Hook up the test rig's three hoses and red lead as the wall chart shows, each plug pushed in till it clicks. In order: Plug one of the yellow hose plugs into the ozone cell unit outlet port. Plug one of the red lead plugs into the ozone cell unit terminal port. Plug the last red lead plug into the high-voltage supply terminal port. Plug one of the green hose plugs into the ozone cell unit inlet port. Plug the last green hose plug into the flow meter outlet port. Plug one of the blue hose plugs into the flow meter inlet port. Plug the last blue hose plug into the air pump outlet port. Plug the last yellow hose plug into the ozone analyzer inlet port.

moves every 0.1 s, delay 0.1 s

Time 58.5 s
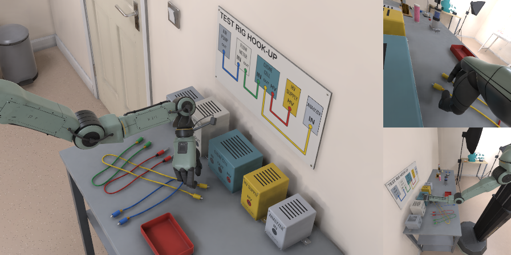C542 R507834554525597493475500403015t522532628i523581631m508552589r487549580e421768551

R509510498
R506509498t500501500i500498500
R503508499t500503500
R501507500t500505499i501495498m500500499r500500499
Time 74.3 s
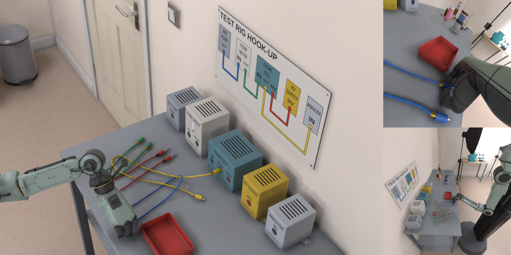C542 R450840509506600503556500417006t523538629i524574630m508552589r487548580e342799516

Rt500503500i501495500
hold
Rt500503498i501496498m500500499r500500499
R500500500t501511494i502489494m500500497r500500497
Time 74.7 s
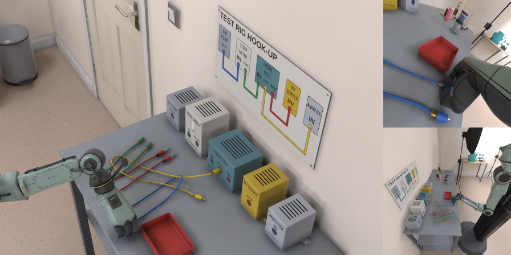C542 R450840509506600503556500417003t523539629i525570631m508552589r487548580e343799516

R500494500t502519489i503482488m500500496r500500496
R501487501t503520489i504481488m500500496
R501480502t502521489i503480488m500500496r500500496
R502474503i502481489m500500496
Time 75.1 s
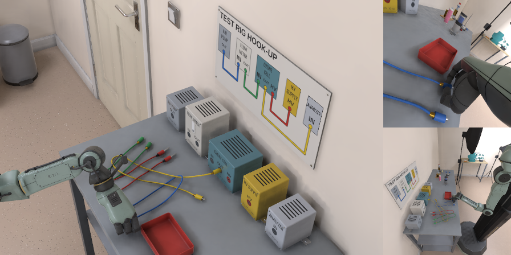C542 R450835509506600503556499417000t523541627i525568629m508552585r487548576e344799516

R505469507499499499500m500500496r500500497
R508465511497498498500t503521489m500500496r500501497
R513461517495496497500
R518458522493495495500m500500496r500501497
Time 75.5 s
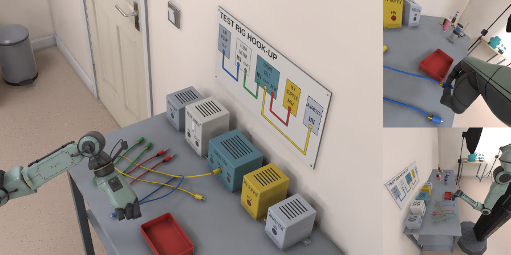C542 R454820514509600499558494419000t522542628i525568630m508552580r487549572e351800517

R521456525492494494500
R521455526492493494500m500501497r500501497
R521455526492493493500
R521454525493492493500
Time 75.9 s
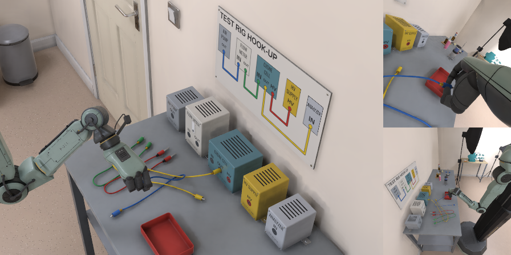C542 R464800524520597488565478427000t522542628i525568630m508553576r487550568e364799522

R521454524493490493500r500501499
R522454523493488493500
R522453522494486492500
R522453521495485492500
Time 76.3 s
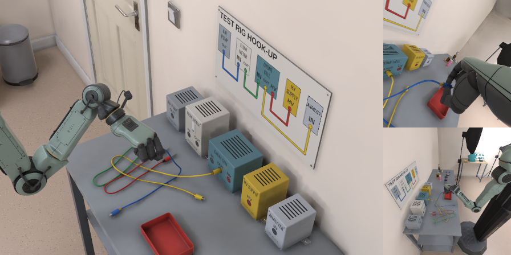C542 R474779534533593482573463442000t522542628i525568630m508553576r487551568e376797529

R522452520496483492500
R522451519496481492500
R521451517497480492500
R520451516498478492500
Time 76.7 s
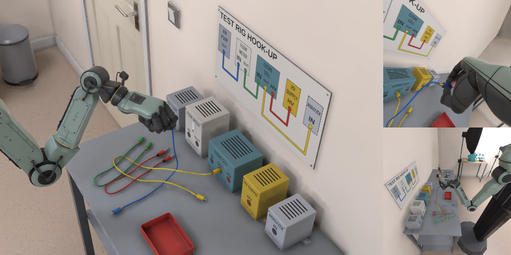C542 R483760542545588486580453463000t522542628i525568630m508553576r487551568e384794534

R518451513499476492500
R515452511500476492500
R512455509501476493500
R509459507501476495500
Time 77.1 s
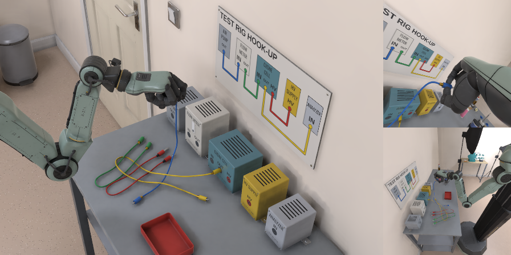C542 R492736549557582505582443497000t522542628i525568630m508553576r487551568e403786533

R507461506501477496500
R505463504502477497500
R504466503502478497500
R503466502502478497500
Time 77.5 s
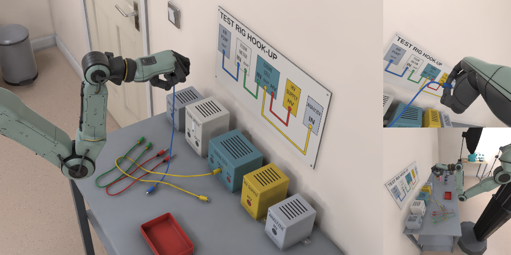C542 R494720553557578524575438524000t522542628i525568630m508553576r487551568e419777525

R503465502502477498500
R503464502503476499500
R503466502503477499500
R502469501503479499500
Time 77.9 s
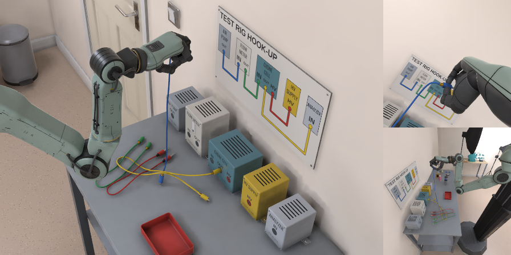C542 R495704555548576543561435546000t522542628i525568630m508553576r487551568e432764513

R501474501503483499500
R501480501502487499500
R501486501502490500500
R501491501502494500500
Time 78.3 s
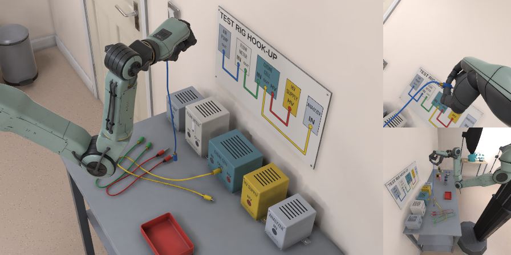C542 R495695555540575554550434556000t522542628i525568630m508553576r487551568e438756508

R501496500501497500500
R500498500
hold
hold
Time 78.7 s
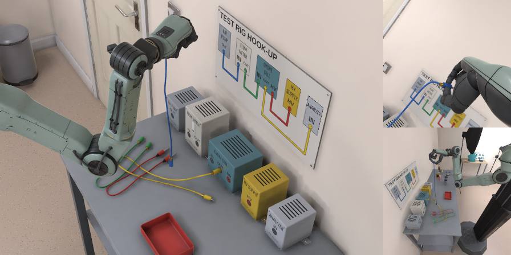C542 R495693556537574556547433557000t522542628i525568630m508553576r487551568e439754506

Rt505521489m500501500
hold
hold
hold
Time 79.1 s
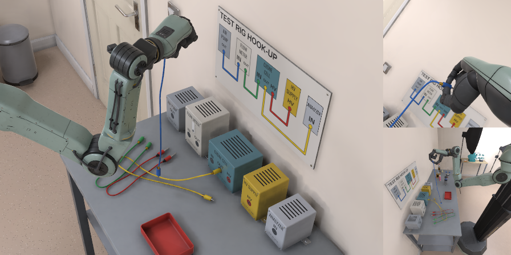C542 R495694556537574556547433557001t524542628i525568630m508554576r487551568e439754506

hold
hold
hold
hold
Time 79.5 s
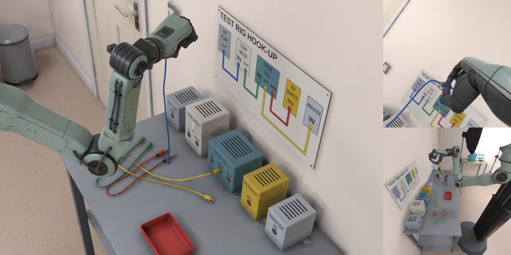C542 R495694556537574556547433557001t525542628i525568630m508554576r487551568e439754506

hold
hold
hold
hold
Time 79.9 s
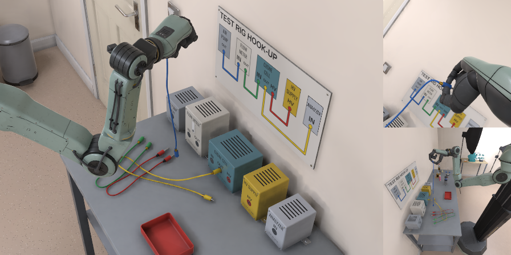C542 R495694556537574556547433557001t525542628i525568630m508554576r487551568e439754507

hold
hold
hold
hold
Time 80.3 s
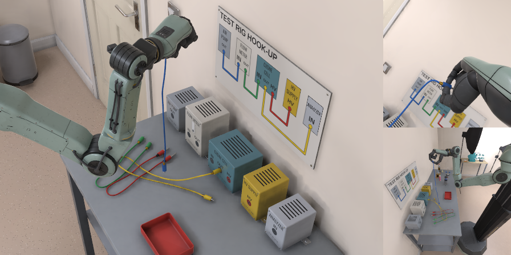C542 R495694556537574556547433557001t525542628i525568630m508554576r487551568e439754507

hold
hold
hold
Rt502520489
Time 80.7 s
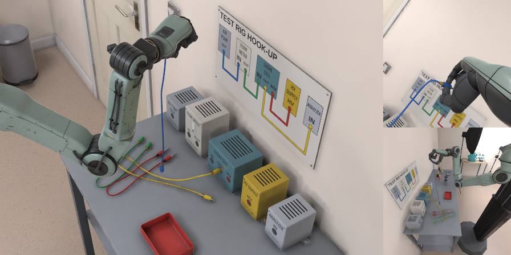C542 R495694556537574556547433557001t525542628i525568630m508554576r487551568e439754506

hold
hold
hold
hold
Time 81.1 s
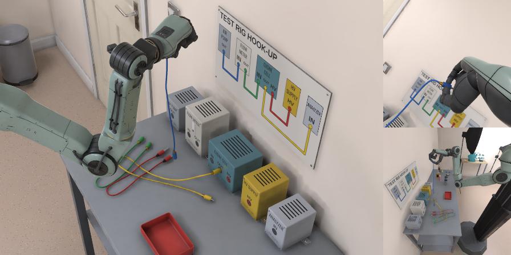C542 R495694556537574556547433557001t525542628i525568630m508554576r487551568e439754506

hold
hold
hold
hold
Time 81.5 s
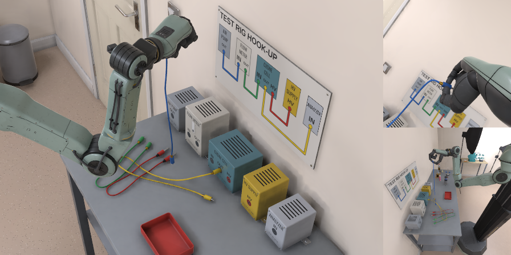C542 R495694556537574556547433557001t525542628i525568630m508554576r487551568e439754506

hold
hold
hold
hold
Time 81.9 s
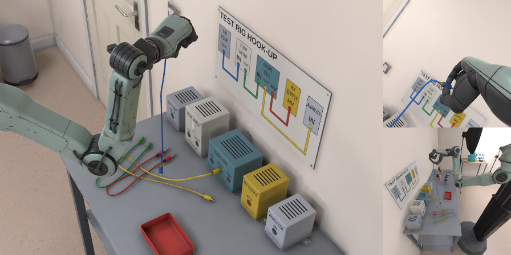C542 R495694556537574556547433557001t525542628i525568630m508554576r487551568e439754506

hold
hold
hold
hold
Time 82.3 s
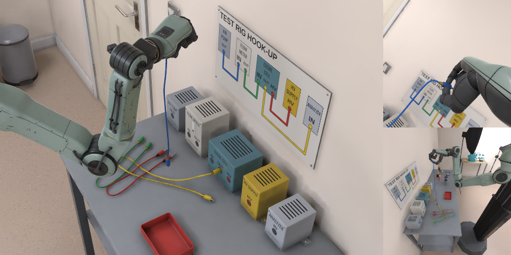C542 R495694556537574556547433557001t525542628i525568630m508554576r487551568e439754506

hold
hold
hold
hold
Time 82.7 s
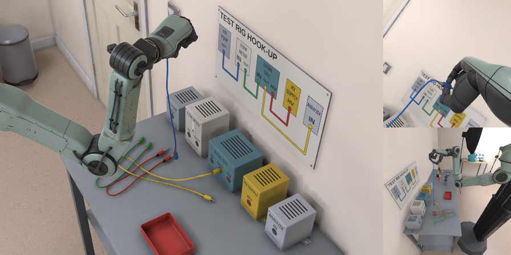C542 R495694556537574556547433557001t525542628i525568630m508554576r487551568e439754506

hold
hold
hold
hold
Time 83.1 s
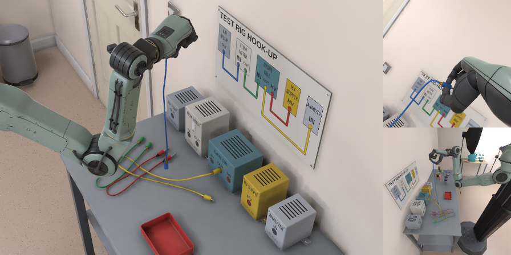C542 R495694556537574556547433557001t525542628i525568630m508554576r487551568e439754506

hold
hold
hold
Rt501520489i504480488
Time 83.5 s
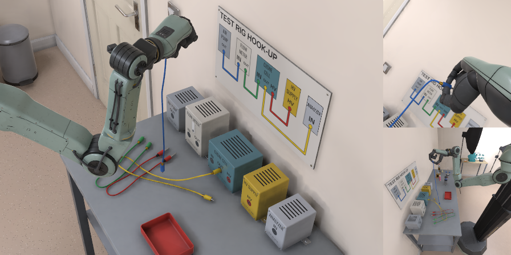C542 R495694556537574556547433557001t525542628i525568630m508554576r487551568e439754506

hold
hold
hold
hold
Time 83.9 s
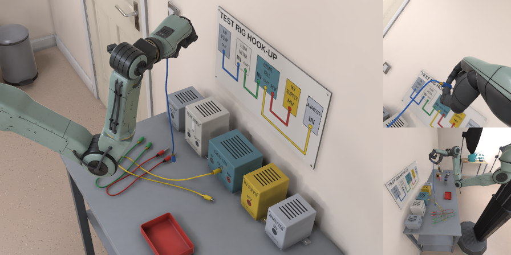C542 R495694556537574556547433557001t524542628i525568630m508554576r487551568e439754506

hold
hold
hold
hold
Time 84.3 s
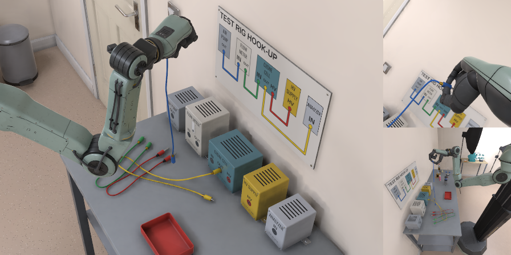C542 R495694556537574556547433557001t524542628i525568630m508554576r487551568e439754506

hold
hold
hold
hold
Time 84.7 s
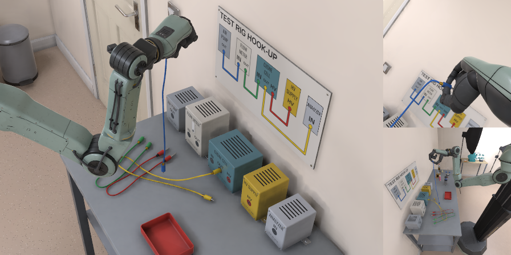C542 R495694556537574556547433557001t524542628i525568630m508554576r487551568e439754506

hold
hold
hold
hold
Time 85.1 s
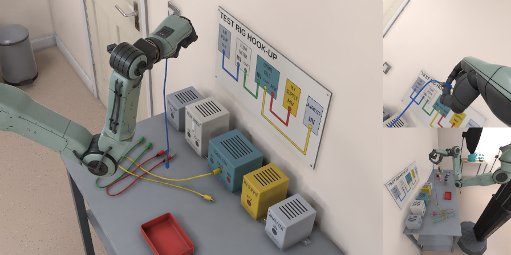C542 R495694556537574556547433557001t524542628i525568630m508554576r487551568e439754506

hold
hold
hold
hold
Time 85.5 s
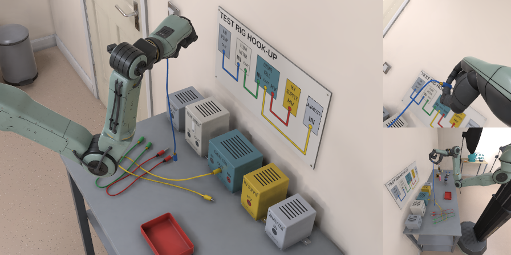C542 R495694556537574556547433557001t524542628i525568630m508554576r487551568e439754506

hold
hold
hold
hold
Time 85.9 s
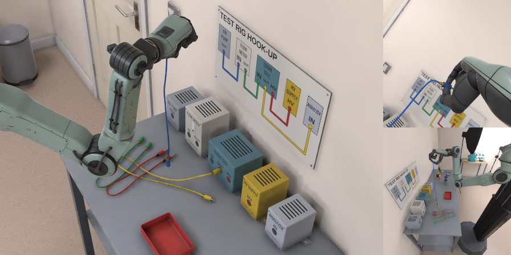C542 R495694556537574556547433557001t524542628i525568630m508554576r487551568e439754506

hold
hold
hold
hold
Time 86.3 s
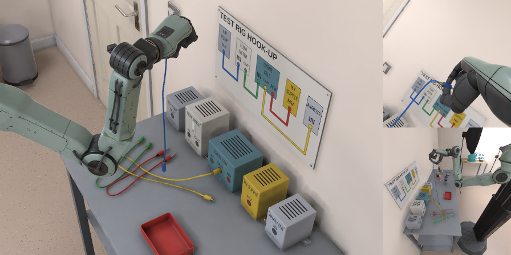C542 R495694556537574556547433557001t524542628i525568630m508554576r487551568e439754506

hold
hold
hold
hold
